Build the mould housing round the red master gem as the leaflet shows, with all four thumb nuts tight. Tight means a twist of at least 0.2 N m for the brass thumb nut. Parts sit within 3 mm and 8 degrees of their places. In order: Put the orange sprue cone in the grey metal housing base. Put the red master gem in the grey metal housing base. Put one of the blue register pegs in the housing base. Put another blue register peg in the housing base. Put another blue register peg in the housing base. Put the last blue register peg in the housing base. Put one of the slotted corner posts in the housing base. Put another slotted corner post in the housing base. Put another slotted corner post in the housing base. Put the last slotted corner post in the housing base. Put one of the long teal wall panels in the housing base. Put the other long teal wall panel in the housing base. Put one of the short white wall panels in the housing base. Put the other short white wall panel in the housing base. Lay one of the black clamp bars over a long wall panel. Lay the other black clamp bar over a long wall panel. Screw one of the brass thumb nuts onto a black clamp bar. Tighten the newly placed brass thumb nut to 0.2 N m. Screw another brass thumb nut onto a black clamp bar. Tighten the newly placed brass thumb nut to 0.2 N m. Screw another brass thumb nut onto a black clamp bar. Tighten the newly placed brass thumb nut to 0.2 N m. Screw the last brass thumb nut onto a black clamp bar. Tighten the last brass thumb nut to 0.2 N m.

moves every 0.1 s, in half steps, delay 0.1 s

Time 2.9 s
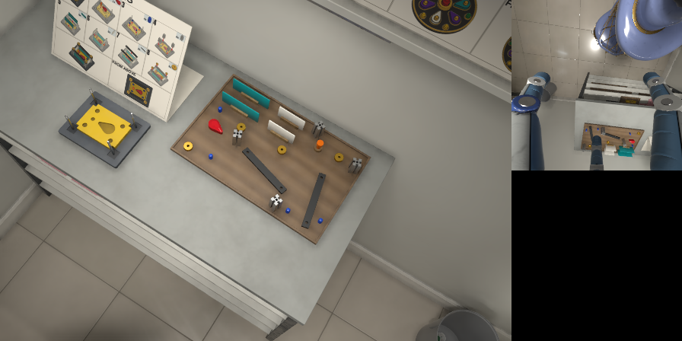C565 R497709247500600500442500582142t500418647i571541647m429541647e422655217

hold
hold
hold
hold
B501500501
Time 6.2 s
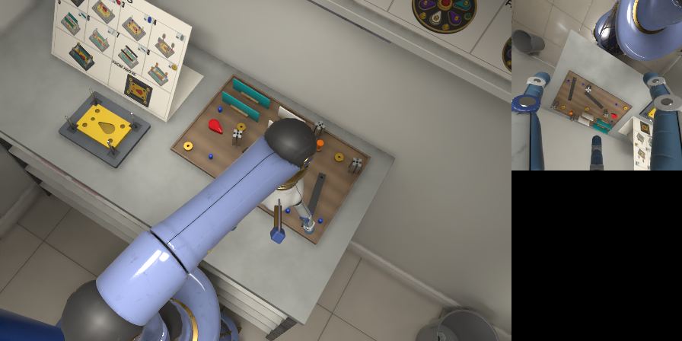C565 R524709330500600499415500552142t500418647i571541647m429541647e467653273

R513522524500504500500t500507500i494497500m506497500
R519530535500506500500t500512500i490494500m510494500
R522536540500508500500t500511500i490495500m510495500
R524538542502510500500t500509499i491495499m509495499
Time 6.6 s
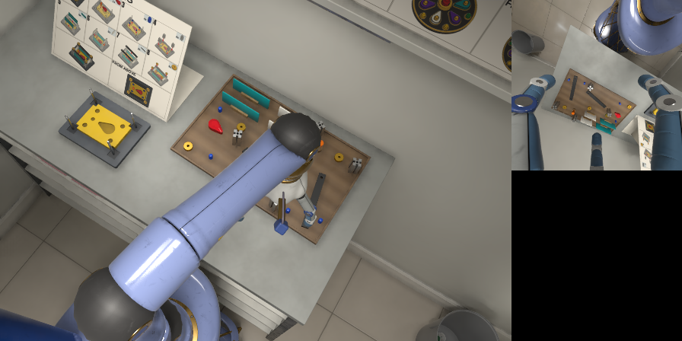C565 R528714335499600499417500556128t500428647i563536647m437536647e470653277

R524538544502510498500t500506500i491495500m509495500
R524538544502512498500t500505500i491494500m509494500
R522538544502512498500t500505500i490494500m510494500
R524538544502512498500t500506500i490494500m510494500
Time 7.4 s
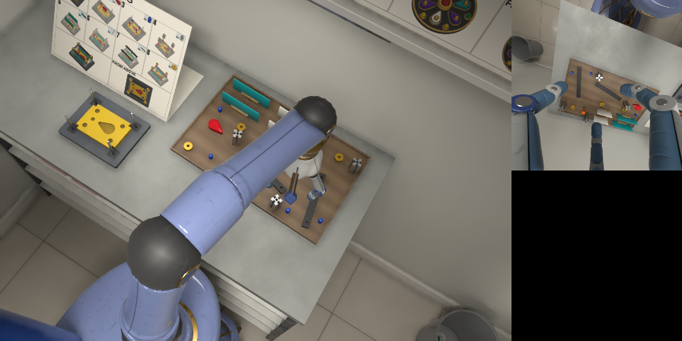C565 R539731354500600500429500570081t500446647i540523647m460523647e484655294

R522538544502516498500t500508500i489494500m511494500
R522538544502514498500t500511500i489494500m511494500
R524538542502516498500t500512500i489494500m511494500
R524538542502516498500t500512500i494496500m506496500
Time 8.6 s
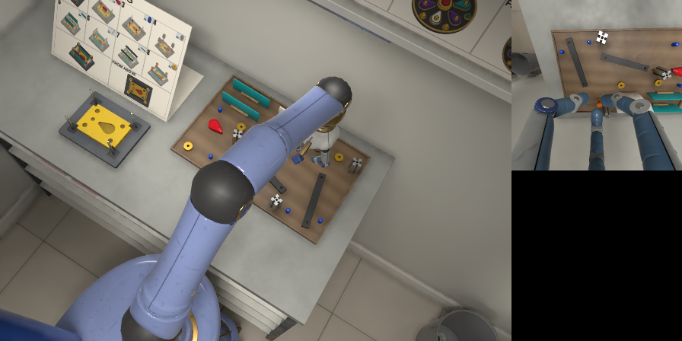C565 R554756382501600501457499590018t500479645i513508644m487508644e502672322

R522538544502514500500
R522538542504514501500t500492504i512508506m488508506
R524538542504514499500
R524538542502512498500
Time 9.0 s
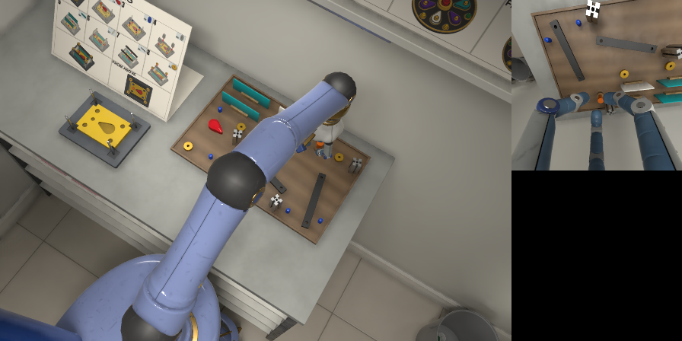C565 R561765393501600502469498595026t500478647i518510646m482510646e507681331

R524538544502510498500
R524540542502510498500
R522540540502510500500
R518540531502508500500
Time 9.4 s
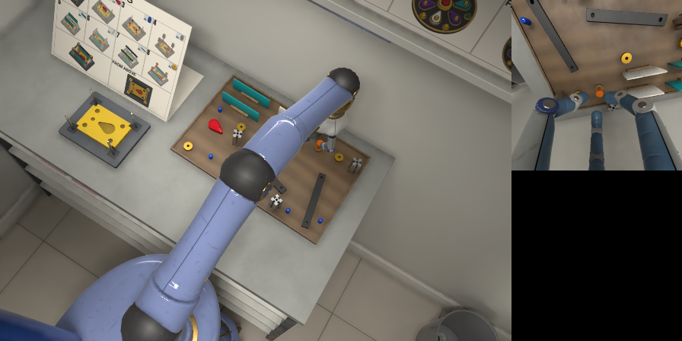C565 R566774402502600502477498597028t500478646i519511647m481511647e513694339

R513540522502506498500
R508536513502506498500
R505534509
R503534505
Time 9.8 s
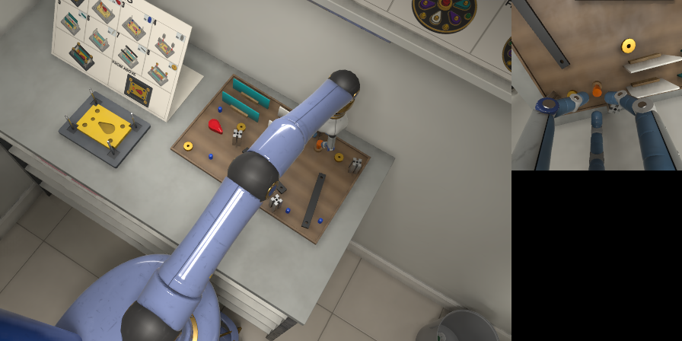C565 R569783406502600503481498598028t500478646i519511647m481511647e516705343

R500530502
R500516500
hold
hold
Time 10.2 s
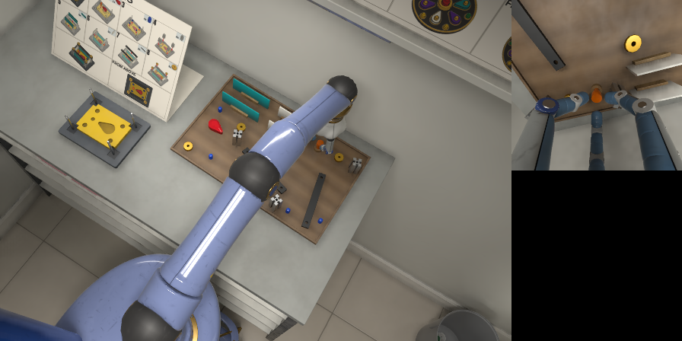C565 R569788407502600503481497598028t500478646i519511647m481511647e517707344

hold
hold
R498484500
R498470500
R500470500500492498500
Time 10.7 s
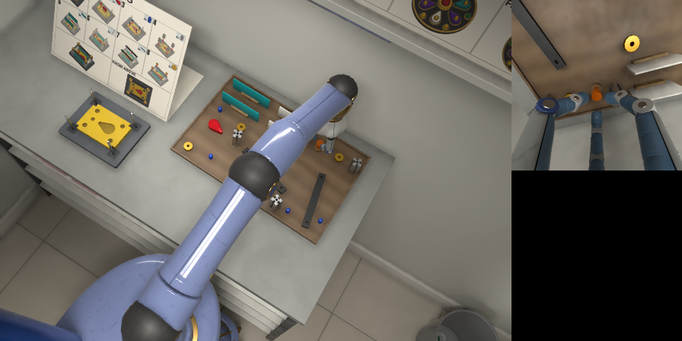C565 R569785407503600503481497598028t500478646i519511647m481511647e516707344

R502476500500482498500
R502484500500462498500
R504494503501446496500
R504508503501454496500
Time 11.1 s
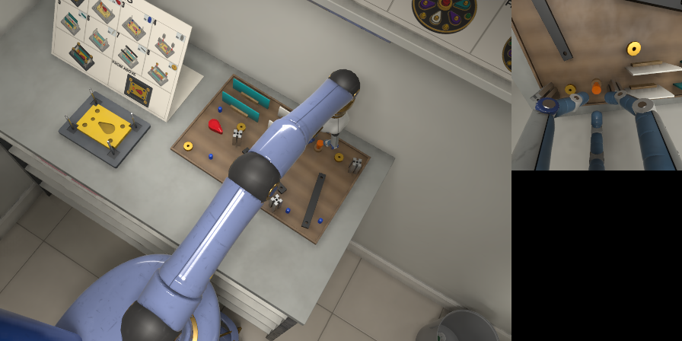C565 R569781407503600504466497594028t500478646i519511647m481511647e516704342

R502518502498470498500
R500524500498486500500
R500526500
R500518500
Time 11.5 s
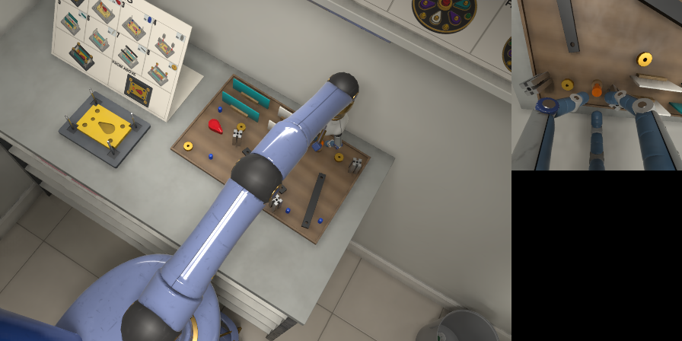C565 R569785407504600504444498583028t500478646i519511647m481511647e517706342

hold
hold
hold
hold
R500510498
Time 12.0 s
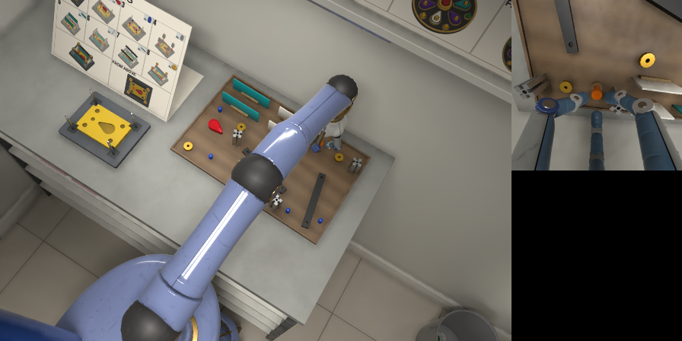C565 R569787407504600504444498583028t500478646i519511647m481511647e518707343

R500520498
R502524500
R500524500
R500522500
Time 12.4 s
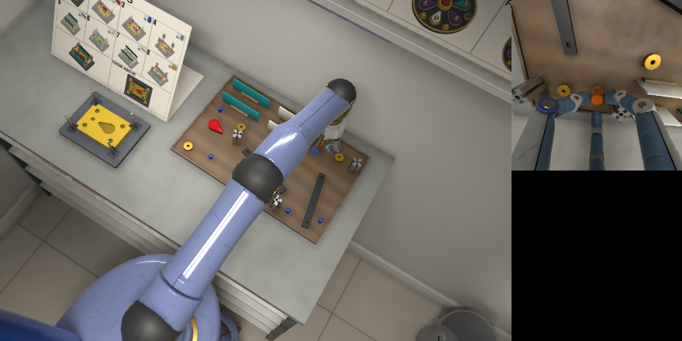C565 R570791407504600504444498583028t500478646i519511647m481511647e518708343

R500520500
R500512500
hold
hold
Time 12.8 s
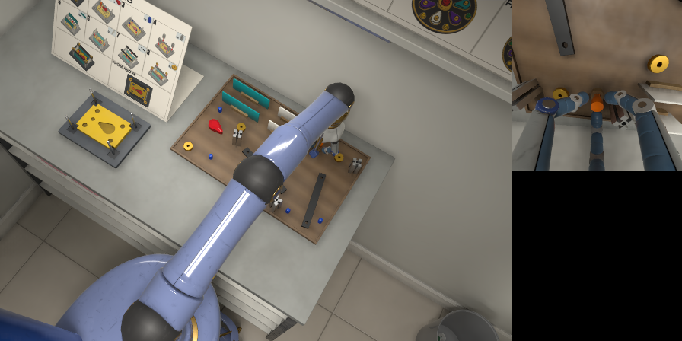C565 R570795407504600504444498583028t500478646i519511647m481511647e519710343

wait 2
Rt500505500i496497500m505497500
hold
Rt500505500i495497500
Rt500505500i495497500m505497500
Rt500505500i495497500m505497500
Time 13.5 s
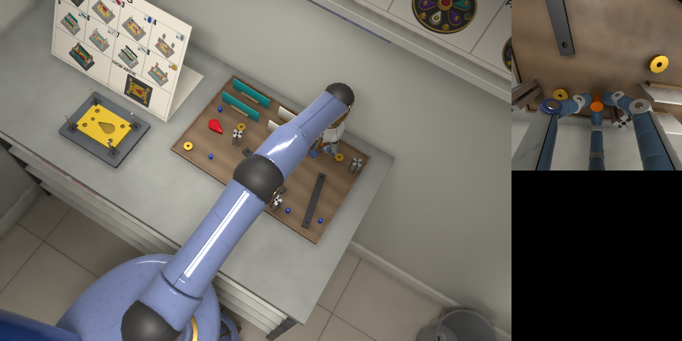C565 R570795407504600504444498583019t500483646i515509647m485509647e518710343

Rt500501500i498499499m502499499
Rt500503498i494497497m505497497
R500498500t500507496i490494494m510494494
R500482500t500509495i488493493m512493493
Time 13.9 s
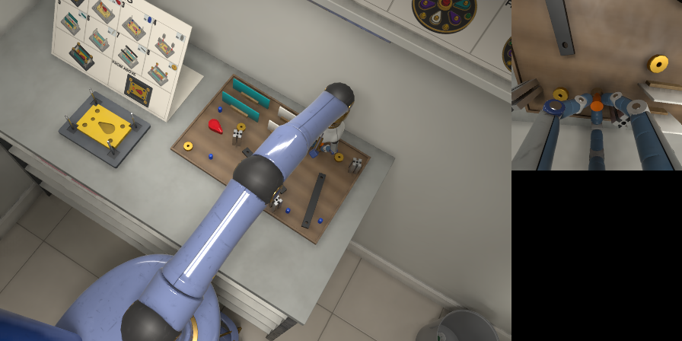C565 R570795407504600504444498583016t500484647i514508647m486508647e518710343

R500464500m511494494
R500452498t500508496i489494494
R500448498
R496446499502500500500
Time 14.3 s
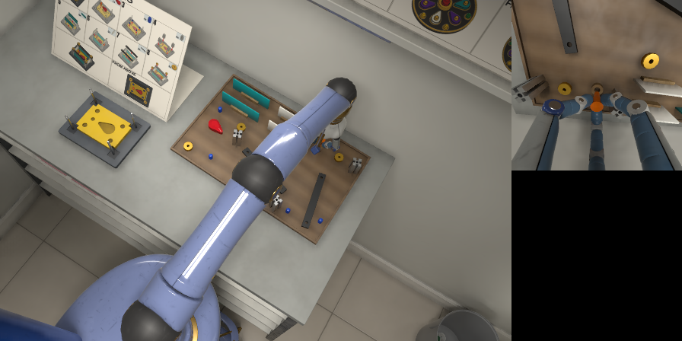C565 R570788407504600505444498583014t500485646i513507646m487507646e518707343

R490450501
R473458502498500500500
R457470504496500501500
R437482505
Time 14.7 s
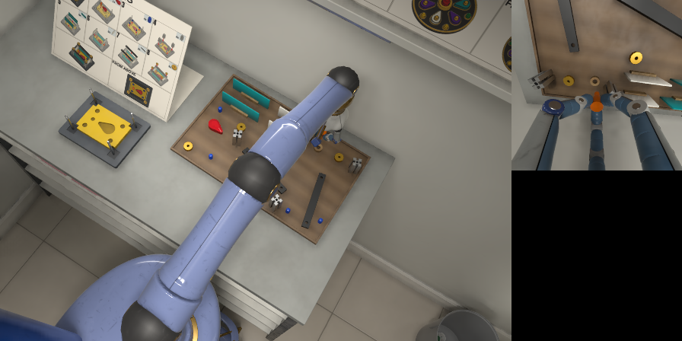C565 R568778407504600505444498583014t500485646i513507646m487507646e515701341

R422490505500502502500
R406492506e444450498
R396494507
R394494509498502502500
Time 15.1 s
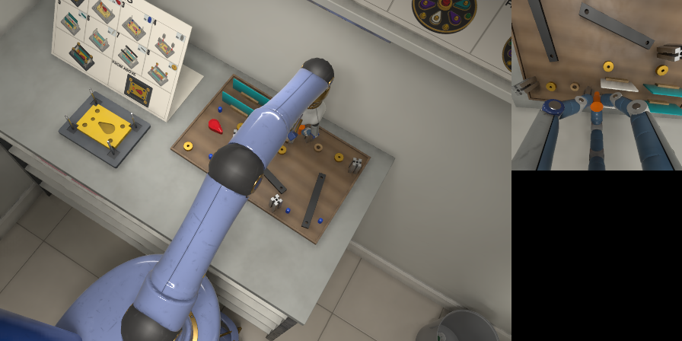C565 R550774409503600504445498583014t500485646i513507646m487507646e506691340

R394494509
R394494507
R392494506498502502500
R394494507
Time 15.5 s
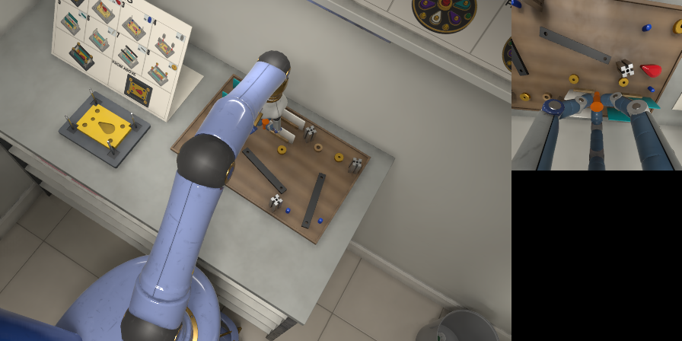C565 R526773411503600504446498584014t500485646i513507646m487507646e493682339

R394496509498502502500
R392494508
R392494506500502502500
R394494507500502502500
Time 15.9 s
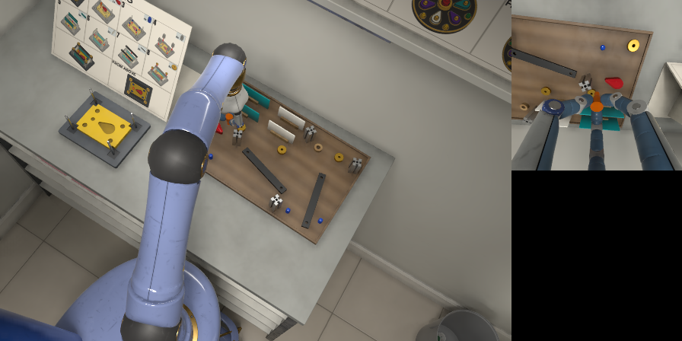C565 R502772413503600503447499585014t500485646i513507646m487507646e482679339

R394494507498502502500
R392494508498502502500
R392496508
R392496506500502502500
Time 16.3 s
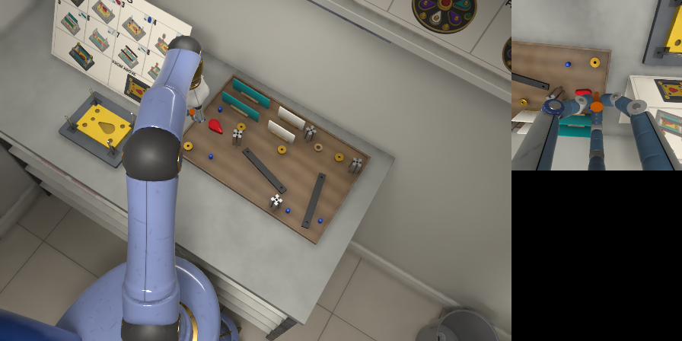C565 R479771416502600502448500586014t500485646i513507646m487507646e472678339

R394494507
R394494507498502502500
R394494509498502502500e448518509
R394496509500502502500e448520509
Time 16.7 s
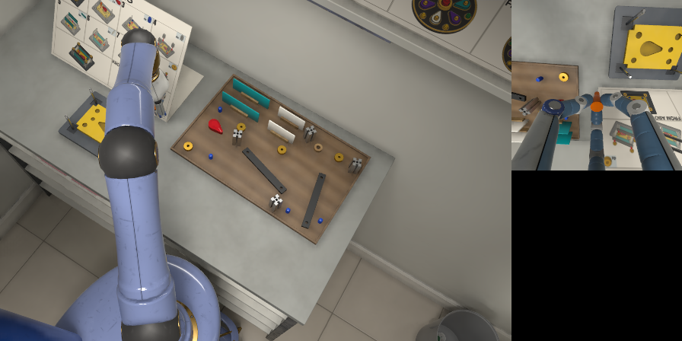C565 R455770418502600501450500586014t500485646i513507646m487507646e462680341

R392496506500502502500e452526509
R394494507
R398496507500502502500
R408498505i490493494
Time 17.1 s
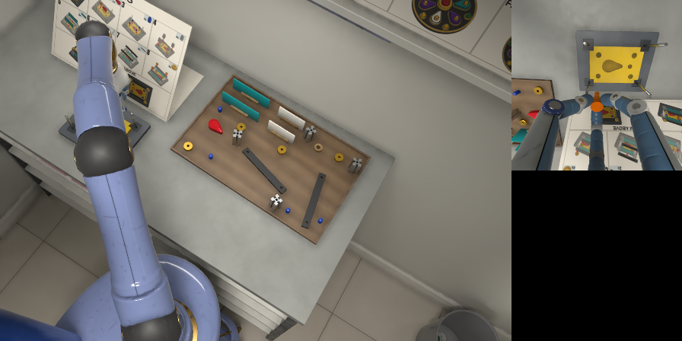C565 R431769420501600500451500587014t500485646i513507646m487507646e451686343

R424500505
R443512504
R457528502
R475542502
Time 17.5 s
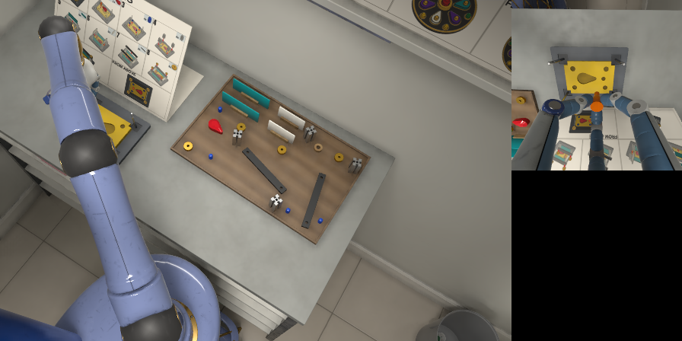C565 R415769421501600500452501588014t500485646i513507646m487507646e443694346

R490548502
R498552500
R500552498
R500544500
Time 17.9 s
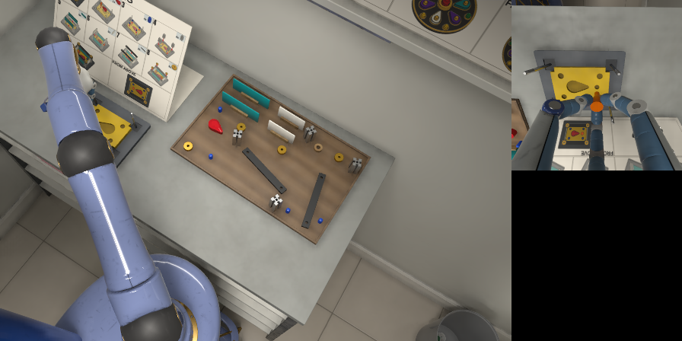C565 R410780422501600500452500588014t500485646i513507646m487507646e440699348

R500536500
R500522500
hold
hold
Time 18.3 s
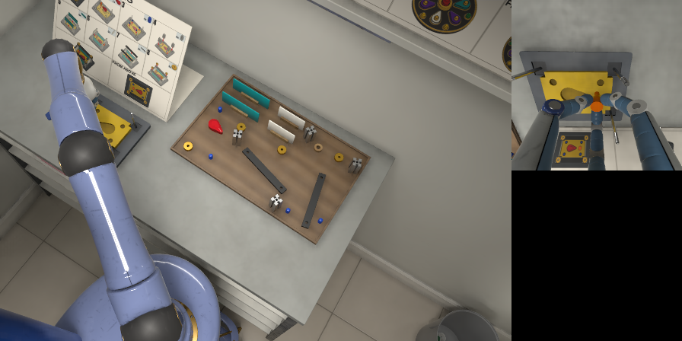C565 R410788422500600500452500588014t500485646i513507646m487507646e440702350

hold
R503502505502498498500
R504504511505496495500
R503506508
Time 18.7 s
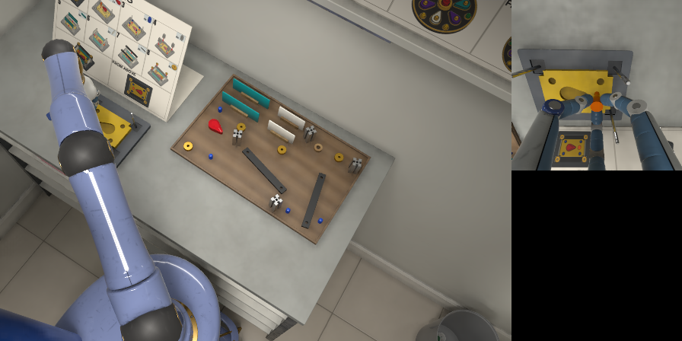C565 R411789422501600501451500587014t500485646i513507646m487507646e440702350

R502508502
R502510500
R500512500
hold
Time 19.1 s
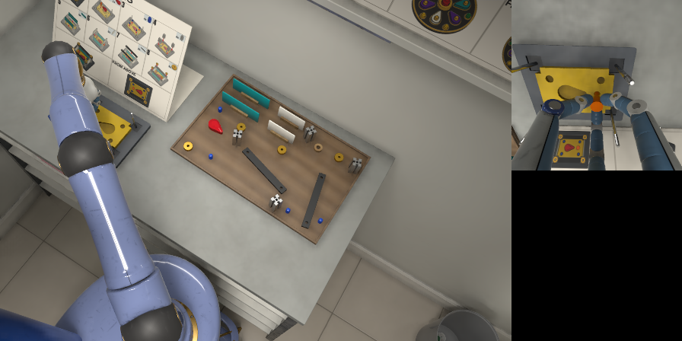C565 R411790423503600502450500587014t500485646i513507646m487508646e439704350

hold
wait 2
Rt500506498i492495496m508495496
Rt500502499i497498499m503498499
Rt500499500i501500500m499500500
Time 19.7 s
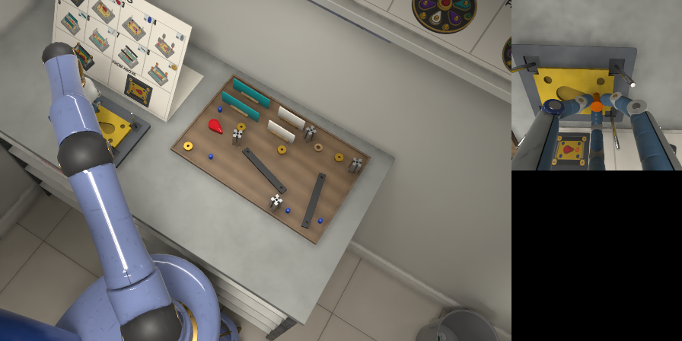C565 R411791423503600502450499587014t500485646i513507646m487508646e439704350

Ri501501500m499501500
Rt500499500i501501500m498501500
R500496500t500498500i502501500m498501500
R500480500t500494500i505503500m495503500
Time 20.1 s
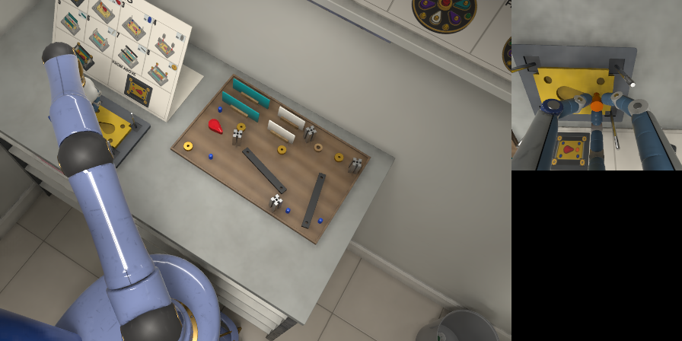C565 R411791423503600502450499587018t500483647i515508647m485509647e439704350

R500462500t500489500i510506500m490506500
R502448498
R502440498500498500500t500494500
R508442499500496500500
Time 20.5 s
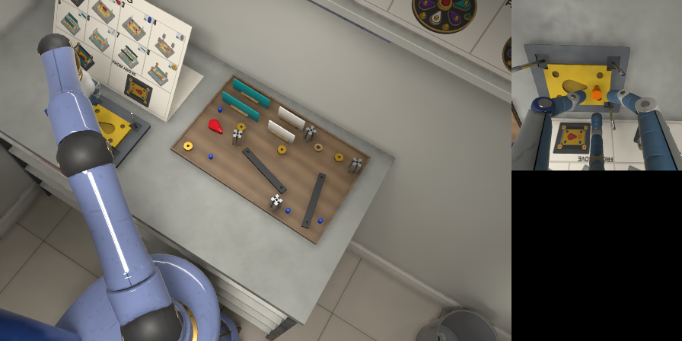C565 R411782423503600503450499587038t500472647i524513647m477514647e440701349

R516448500500492500500
R532464501500486500500
R550480501498482498500
R572496503498476498500
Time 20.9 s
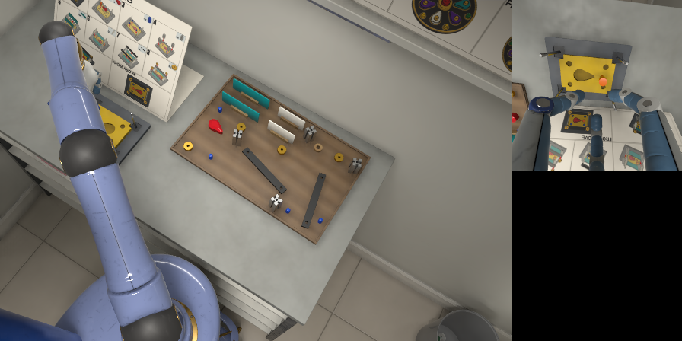C565 R415773423502600503444499583042t500471647i525514647m475514647e443695347

R587506501498466500500
R599506500498458500500
R607508502498452500500
R607508502498448500500
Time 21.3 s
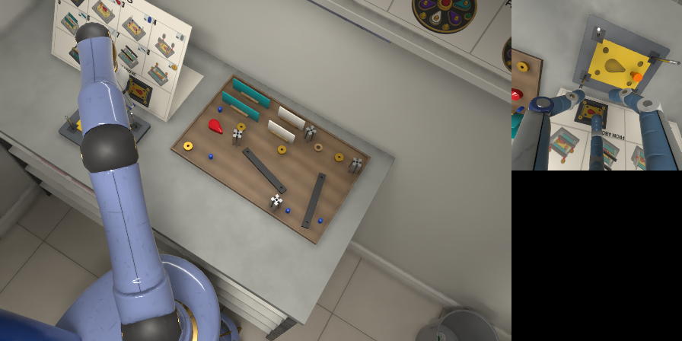C565 R436774423502600502422500563042t500471647i525514647m475515647e453689346

R607508502498446498500
R609508502498446498500
R609508502498446500500e557496500
R609510502498448500500
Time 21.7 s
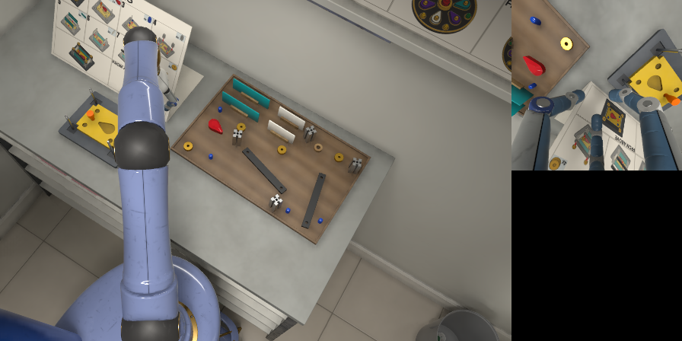C565 R457775423501600502405501532042t500471647i525514647m475515647e467686346

R607510502498450500500
R601508501498456500500
R593508502500462500500
R577514501500472500500
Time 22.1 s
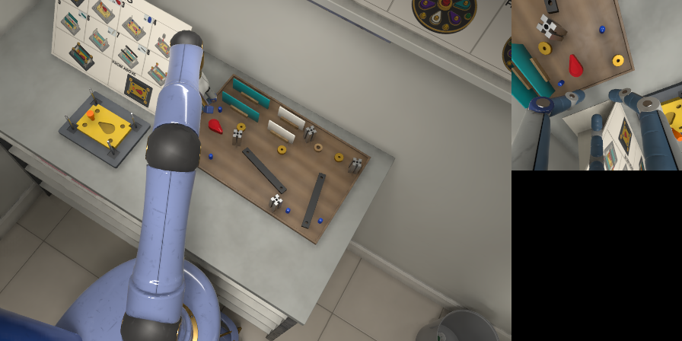C565 R483778423500600500400500491042t500471647i525514647m475515647e480687346

R561522501500480500500
R538536502500486500500
R522548499500492498500
R510548499
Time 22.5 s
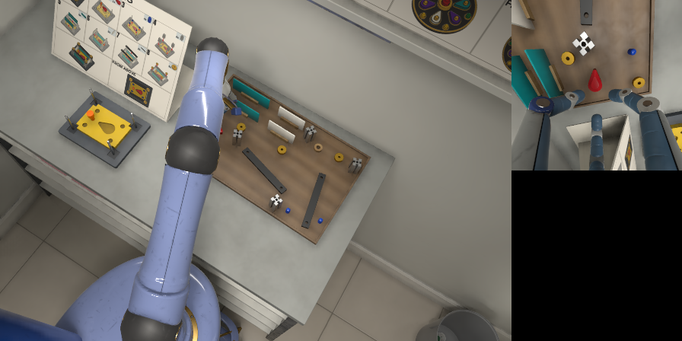C565 R495784423499600500403499476042t500471647i525514647m475515647e488691347

R502540500
R500522500500500500500
hold
hold
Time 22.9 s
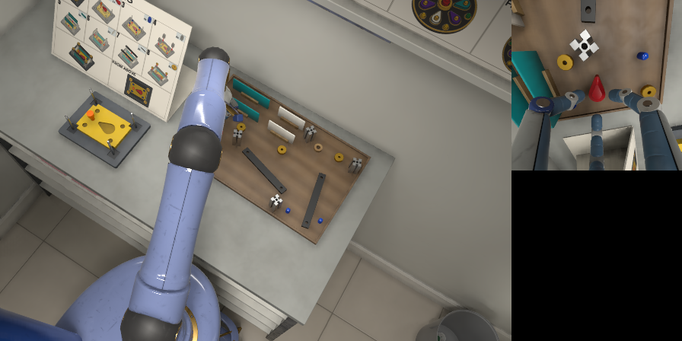C565 R495791423500600500403500475042t500471647i525514647m475515647e489694350

hold
R498512502
R498522502
R498526500
R500526500
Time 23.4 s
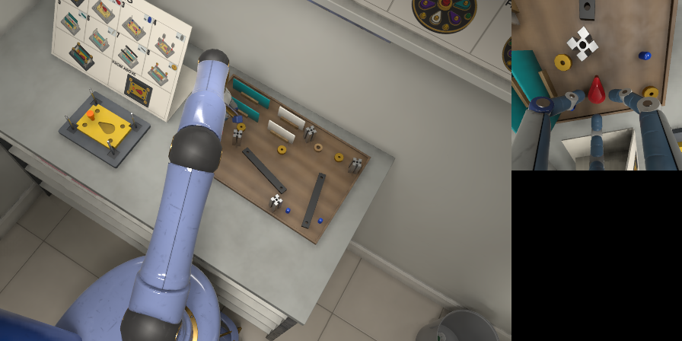C565 R495794423500600500403500476042t500471647i525514647m475515647e489696350

R500524500
R500518500
R500510500
hold
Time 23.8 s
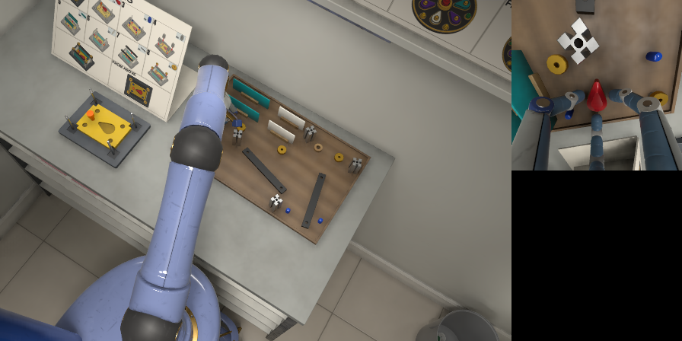C565 R495799423500600500403500476042t500471647i525514647m475515647e490698352

hold
hold
Rt500505500i495497500m505497500
hold
Rt500505500i495497500m505497500
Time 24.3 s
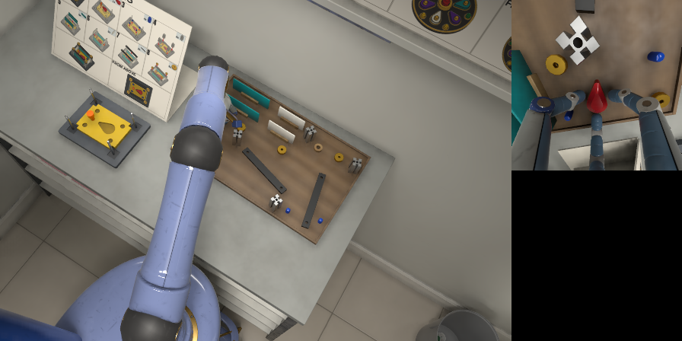C565 R495799423500600500403500476037t500474647i523513647m477513647e490698352

Rt500505500i494497500m505497500
Rt500505500i494497500m505497500
Rt500501500i497499499m503498499
Rt500504498i493496496m507496496
